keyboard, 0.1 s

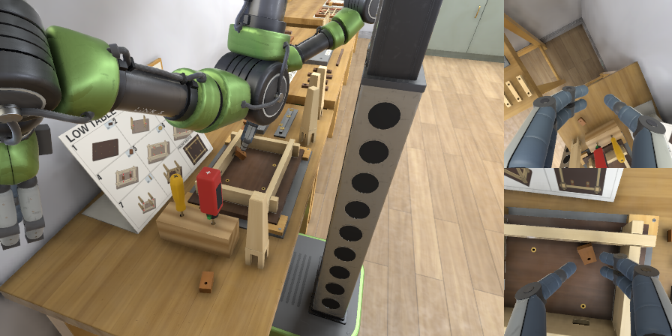R -19 565 862, -32 95 3, 15 2 99, 34, tips 0 -26 145, 12 25 147, -12 25 146. L -281 298 262, -21 97 -13, -63 -3 78, 24, tips 0 32 145, 12 -8 146, -12 -8 146. Base. Camera 1413, 0 61 79, 100 0 0

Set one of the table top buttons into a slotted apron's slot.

R> a1 f4 w1 q2 j2 x1 L> x1
